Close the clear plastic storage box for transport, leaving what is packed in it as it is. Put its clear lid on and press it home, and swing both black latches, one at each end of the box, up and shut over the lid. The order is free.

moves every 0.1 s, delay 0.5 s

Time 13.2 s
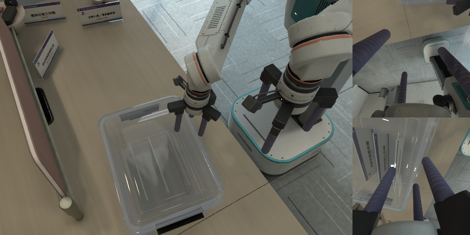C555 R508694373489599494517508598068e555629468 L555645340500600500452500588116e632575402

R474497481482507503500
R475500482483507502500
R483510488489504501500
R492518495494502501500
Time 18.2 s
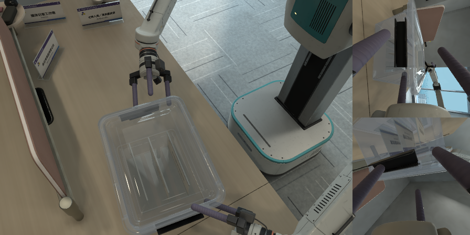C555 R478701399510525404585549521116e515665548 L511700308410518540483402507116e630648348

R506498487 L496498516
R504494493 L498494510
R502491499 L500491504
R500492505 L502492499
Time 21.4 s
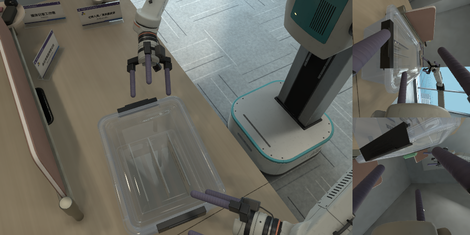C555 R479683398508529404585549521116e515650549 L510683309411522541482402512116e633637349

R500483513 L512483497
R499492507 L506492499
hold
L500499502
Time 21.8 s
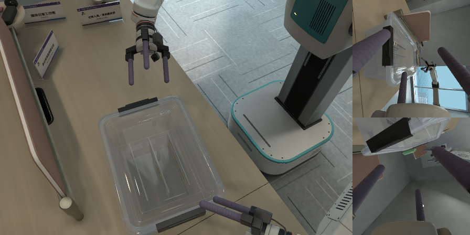C555 R477674411508525404585549520116e517647560 L518674300411519542483402509116e636638348

hold
R502498501
hold
hold
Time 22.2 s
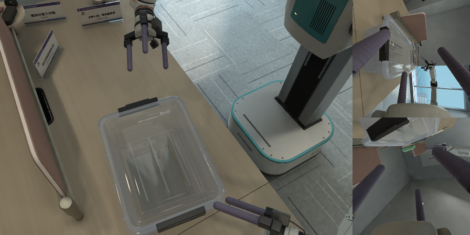C555 R476670414508525404585548520116e518645562 L521670299411519542483402508116e638636347

R501499502 L501498502
hold
hold
hold
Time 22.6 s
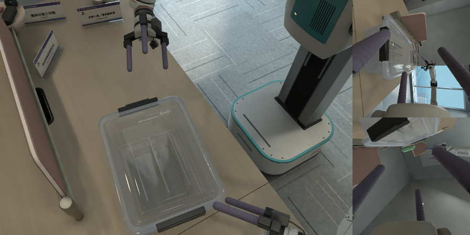C555 R476670414508525404585549520116e518645562 L521670299411519542483402508116e638636347

hold
hold
hold
hold
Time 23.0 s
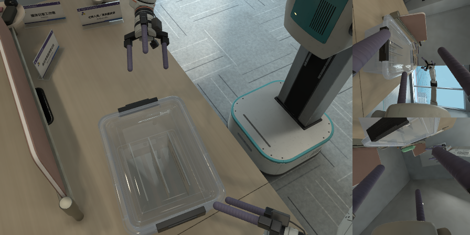C555 R477670414508525404585549520116e518645562 L521670299411519542483402508116e638636347

hold
hold
hold
hold
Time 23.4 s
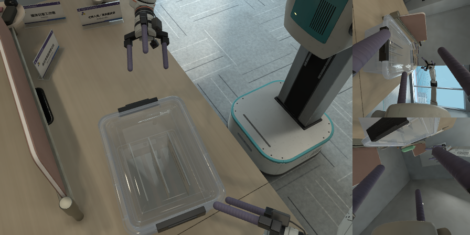C555 R477670414508525404585549520116e518645562 L521670299411519542483402508116e638636347

done
